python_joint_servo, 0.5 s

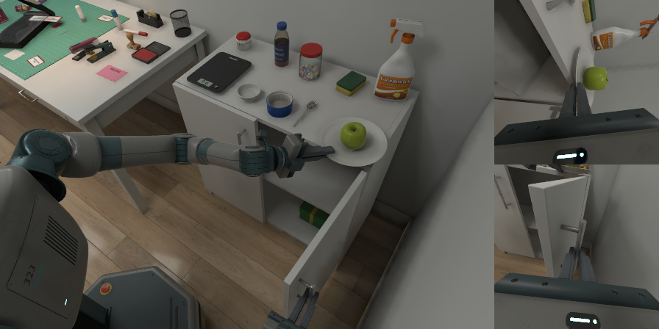R joints 22 27 -26 109 -123 51 -20, 664 -78 669, 57 71 -42, 78 -63 0, 12. L joints 45 30 -40 107 -4 -80 -35, 805 278 810, 90 24 -35, 34 9 94, 4. Torso joints 499. Camera 531 -329 1564, 3 63 -78, 99 -14 -8
right.servo_j([0.380, 0.476, -0.448, 1.899, -2.155, 0.899, -0.351])
right.gripper.move(0.012)
left.servo_j([0.781, 0.525, -0.705, 1.871, -0.078, -1.400, -0.618])
left.gripper.move(0.004)
torso.move(0.499)

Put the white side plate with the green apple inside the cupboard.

right.servo_j([0.375, 0.470, -0.447, 1.901, -2.171, 0.897, -0.341])
right.gripper.move(0.000)
left.servo_j([0.792, 0.526, -0.700, 1.884, -0.082, -1.405, -0.621])
left.gripper.move(0.000)
